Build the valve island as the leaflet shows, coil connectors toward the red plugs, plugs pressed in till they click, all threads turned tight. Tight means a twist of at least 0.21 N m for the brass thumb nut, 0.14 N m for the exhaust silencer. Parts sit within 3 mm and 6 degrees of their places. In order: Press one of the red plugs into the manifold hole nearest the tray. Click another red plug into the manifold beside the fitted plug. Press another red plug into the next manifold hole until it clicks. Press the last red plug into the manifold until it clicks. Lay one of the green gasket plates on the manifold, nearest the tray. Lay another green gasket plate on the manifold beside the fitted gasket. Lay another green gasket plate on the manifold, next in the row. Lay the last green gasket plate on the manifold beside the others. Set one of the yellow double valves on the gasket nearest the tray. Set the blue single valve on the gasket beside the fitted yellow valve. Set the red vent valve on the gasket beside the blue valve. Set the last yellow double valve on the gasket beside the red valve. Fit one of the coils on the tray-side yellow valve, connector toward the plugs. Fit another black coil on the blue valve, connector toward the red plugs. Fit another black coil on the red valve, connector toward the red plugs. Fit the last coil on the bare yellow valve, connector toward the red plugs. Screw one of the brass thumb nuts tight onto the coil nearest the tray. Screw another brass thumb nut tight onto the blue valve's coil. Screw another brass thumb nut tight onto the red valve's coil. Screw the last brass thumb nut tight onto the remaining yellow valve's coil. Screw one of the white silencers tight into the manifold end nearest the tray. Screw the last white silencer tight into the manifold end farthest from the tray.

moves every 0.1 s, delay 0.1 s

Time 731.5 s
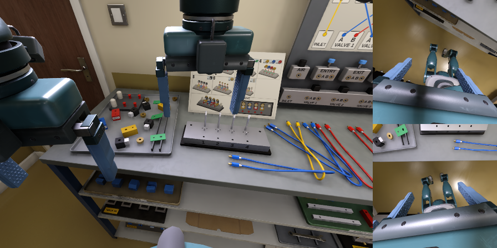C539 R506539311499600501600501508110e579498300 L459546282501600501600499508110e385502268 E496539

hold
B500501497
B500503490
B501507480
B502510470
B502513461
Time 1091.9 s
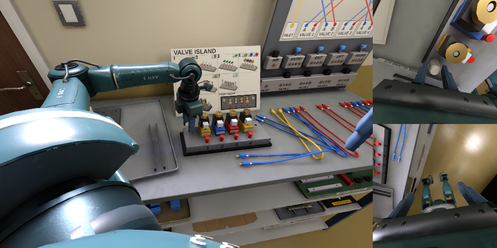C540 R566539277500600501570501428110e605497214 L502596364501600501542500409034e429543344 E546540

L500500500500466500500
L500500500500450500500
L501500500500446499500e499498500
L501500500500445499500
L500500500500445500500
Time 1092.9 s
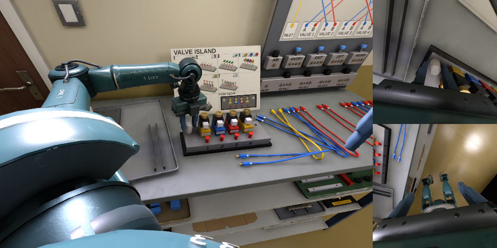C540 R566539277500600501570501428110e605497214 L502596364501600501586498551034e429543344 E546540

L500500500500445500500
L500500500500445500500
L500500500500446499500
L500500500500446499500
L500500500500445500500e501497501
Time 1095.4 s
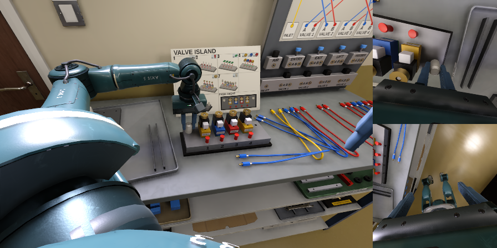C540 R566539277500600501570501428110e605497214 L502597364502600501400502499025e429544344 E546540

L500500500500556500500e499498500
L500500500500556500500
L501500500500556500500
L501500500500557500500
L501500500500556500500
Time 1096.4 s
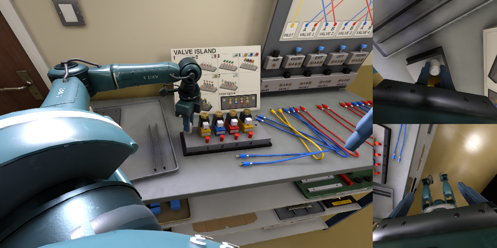C540 R566539277500600501570501428110e605497214 L502596364501600500541499591025e429543344 E546540

L501500499500556500500
L501500499500556500500
L501500499500556500500
L500500499500557500500
L500500499500557499500e499496500
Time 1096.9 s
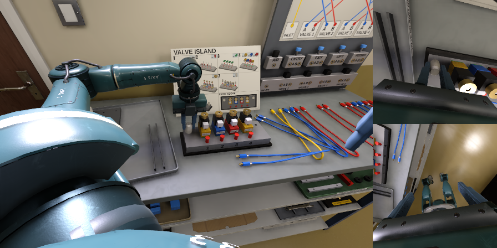C540 R566539277500600501570501428110e605497214 L502597364501600500600499499025e429543344 E546540

L500500499500556500500
L500500499500543500500
L500500499500522499500
hold
hold
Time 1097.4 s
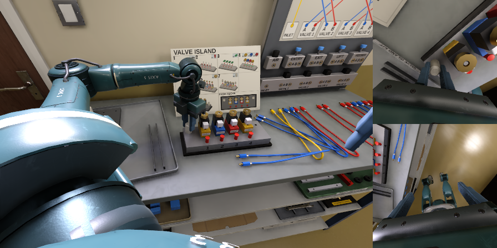C540 R566539277500600501570501428110e604497214 L502597364501600501568500427025e429543344 E546540

L500500499500501500510
L500500499500501500509
hold
hold
hold
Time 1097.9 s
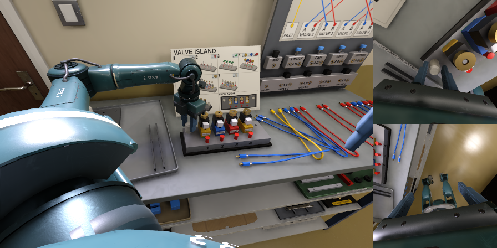C540 R566539277500600501570501428110e605497214 L502597364502600501567500426034e429543344 E546540

hold
L500489500
L500476500
L500466500
L498463500500498500500
L491469503500491500500
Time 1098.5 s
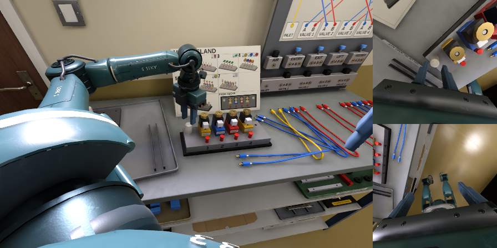C540 R566539277500600501570501428110e604497214 L502585364502600501568499426034e429541345 E546540

L482478506500482500507
L470488509499468500500
L460495513499457500500
L455501515500452500500
L454504515500451500500
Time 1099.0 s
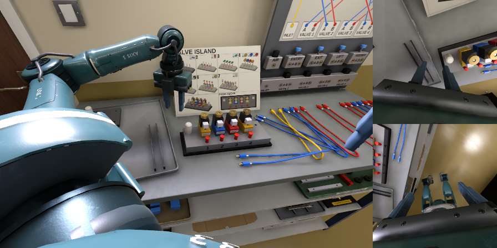C540 R566539277500600501570501428110e605497214 L487577368502600501596498472041e420539340 E546540

L453505514500450500500
L453506514500450501500
L453506515500450501500
L453506515500450500500e482501481
L453505515500450500500e484502483
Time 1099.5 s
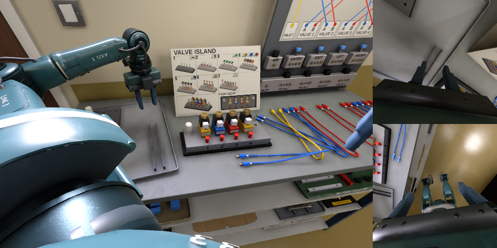C540 R566539277500600501570501428110e605497214 L462580377502600501579498562041e406538328 E546540

L453505515500449500500e486501484
L454505515500450500500
L454506515500450500500
L454506515500450500500
L453506515500450500500
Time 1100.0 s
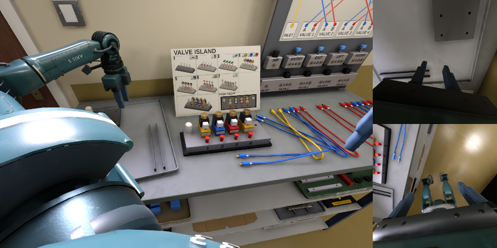C540 R566539277500600501570501428110e605497214 L436584385502600501495499600041e399538320 E546540

L453505515500450501500e497502496
L453505515500450501500e499503498
L454506515500450500500e501502501
L454506515500450500500
L455506515500451501500
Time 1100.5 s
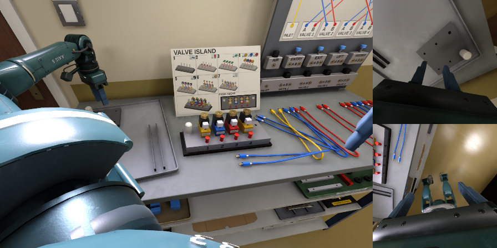C540 R566539277500600501570501428110e605497214 L410587393502600501415502553041e398538318 E546540

L456507515500452501500
L461509514500458501500
L468512511500466501500
L481514507501479501500
L493514503501492501500
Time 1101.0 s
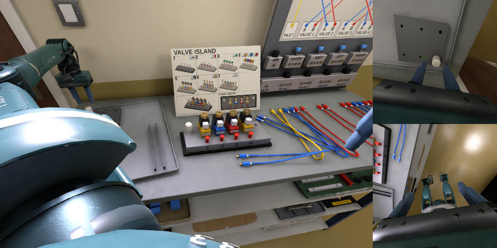C540 R566539277500600501570501428110e605497214 L389592400502600501402502479041e404538325 E546540

L499508501
L500502501500500500500
hold
L501500500
hold
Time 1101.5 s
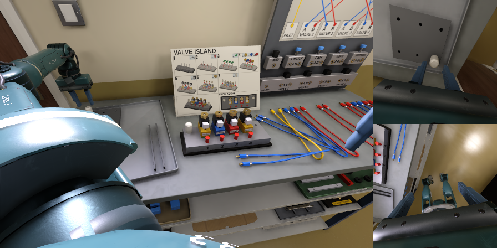C540 R566539277500600501570501428110e604497214 L389595400501600501403502476041e405538326 E546540

hold
L500509500
L500517501
L500518501
L501515500
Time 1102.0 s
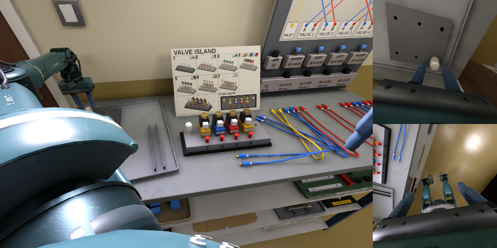C540 R566539277500600501570501428110e605497214 L389600401501600501403501476041e405539327 E546540

L501509500
L500503500
hold
L500500500500501500460
hold
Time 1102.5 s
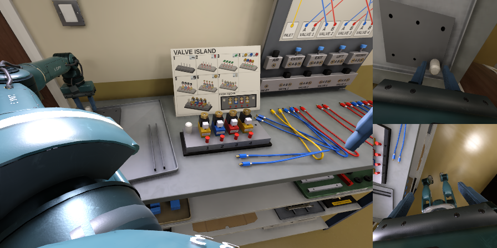C540 R566539277500600501570501428110e604497214 L389603401501600501403502476041e406539327 E546540

hold
hold
hold
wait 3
L502489500500499500500
L506478499
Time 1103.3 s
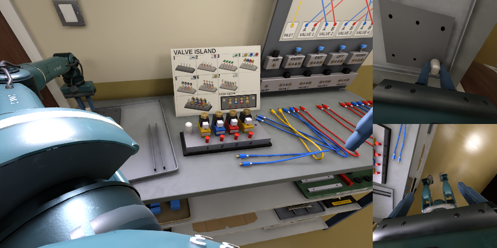C540 R566539277500600501570501428110e605497214 L389603401501600501403502477024e406539327 E546540

L518474497500496500500
L532476495500493500500e489500487
L544481493500491500500
L550486492500489500500
L553490492499489500500
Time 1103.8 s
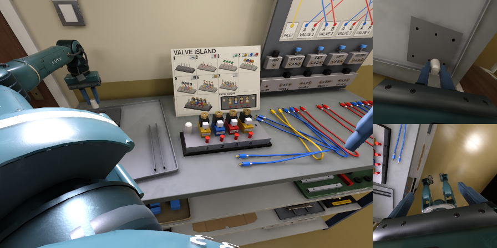C540 R566539277500600501570501428110e605497214 L402591399501600502406502467024e402538322 E546540

L555491492499489500500
L555491492500489499500
L555491492500489499500
L554491492500488499500
L555492492499488500500
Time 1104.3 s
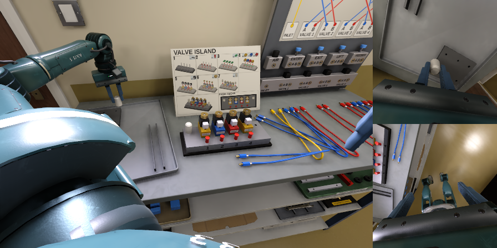C540 R566539277500600501570501428110e605497214 L431585394501600502414502448024e403538324 E546540

L554491493499489500500
L554491493500489500500
L554491492500489499500
L554491492500489499500
L554491493500488500500
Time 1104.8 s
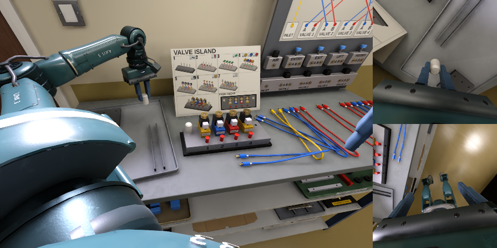C540 R566539277500600501570501428110e605497214 L461580390501600501427502431024e412539333 E546540

L554491492500488500500
Re500500500 L554491492500489499500e532497520
L554491492500489499500
L554490493500489500500
L554491493500489500500
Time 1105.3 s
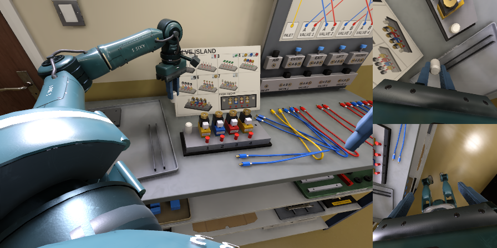C540 R566539277500600501570501428110e605497214 L491575385501600501444502417024e429538345 E546540

L554491493500488500500
L554491492500489499500
L554491492500489499500
L554491492500489500500
L554491492500489500500
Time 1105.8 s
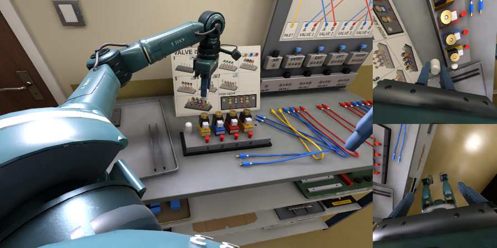C540 R566539277500600501570501428110e604497214 L520570381501600501463501407024e453537352 E546540

L554491492501489500500e551488498
L554491493501489499500
L554491493500489499500
L552493492500489500500
L550495492501489500500
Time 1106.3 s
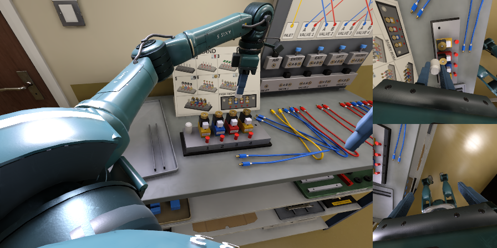C540 R566539277500600501570501428110e605497214 L550564377501600500483501401024e482531350 E546540

L543500494501491499500
L533507496500494499500
L519516499500497500500
L507524500
L501530500500499499500
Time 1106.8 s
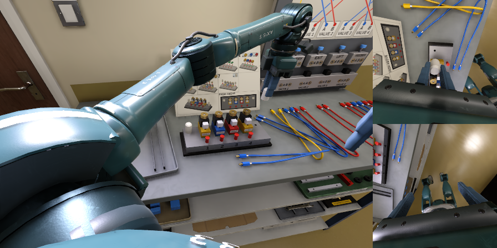C540 R566539277500600501570501428110e604497214 L570566374501600501497501400024e504529340 E546540

L499533500
L500534501500500500500
L500533500
L500530500
L499525500
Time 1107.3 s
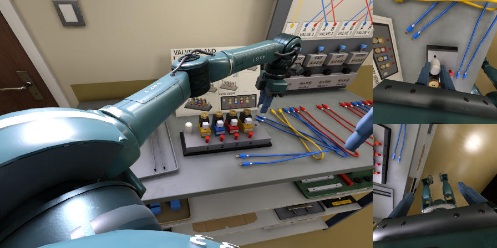C540 R566539277500600501570501428110e604497214 L571584374501600501498501400024e502538342 E546540

L500515500
hold
hold
hold
hold
L500504500
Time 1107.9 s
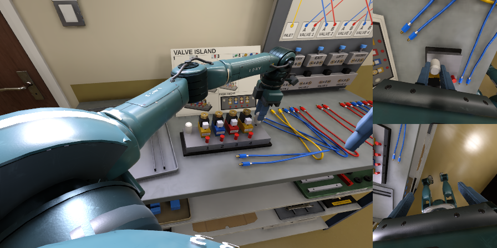C540 R566539277500600501570501428110e605497214 L571591374501600501498501400024e501542342 E546540

L501508500
L501510500
L500509500
hold
L501502500
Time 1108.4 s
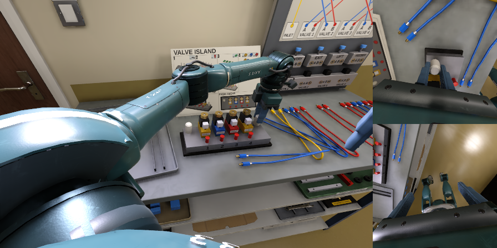C540 R566539277500600501570501428110e605497214 L571594374501600501498501400025e502544342 E546540

hold
hold
L501502500500524500500
L501502500500548500500
L501502500500557500500
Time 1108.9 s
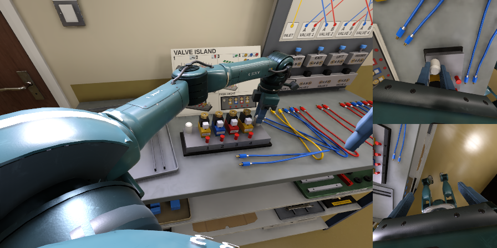C540 R566539277500600501570501428110e605497214 L571594374501600501475501403024e502544342 E546540

L501502500500559500500
L501502500500559500500
L501502500500559499500
L501502500500559499500
L501502500500559500500
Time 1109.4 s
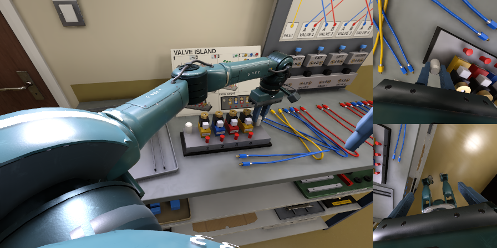C540 R566539277500600501570501428110e605497214 L571594374501600501403501477024e502543342 E546540

L500502500500558500500
L500502500500558500500
L500502500500559500500
L500502500500559500500
L500502500500559500500
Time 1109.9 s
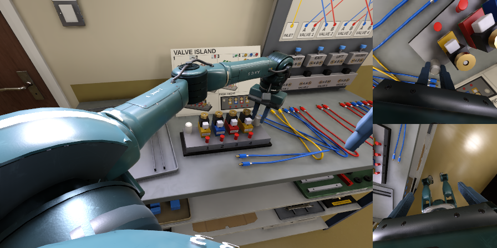C540 R566539277500600501570501428110e605497214 L571594374501600501434500575024e501543342 E546540

L500502500500559500500
L500502500500558500500
L500502500500559500500
L500502500500559500500
L500502500500559500500
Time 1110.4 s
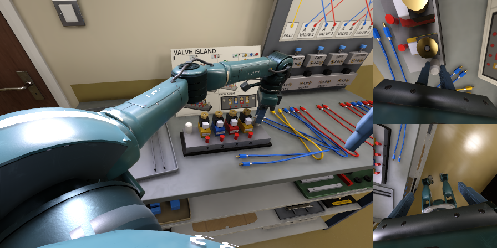C540 R566539277500600501570501428110e605497214 L571594374501600501537498593024e501542342 E546540

L500502500500558500500
L500502500500558500500
L500502500500559500500
L500502500500559500500
L500502500500558500500
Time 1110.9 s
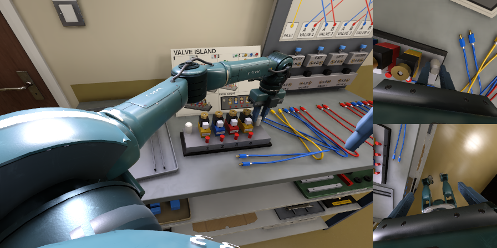C540 R566539277500600501570501428110e605497214 L571595374502600501599498511024e501542343 E546540

L500502500500558500500
L500502500500559500500
L500502500500555500500
L501502500500535500500
hold
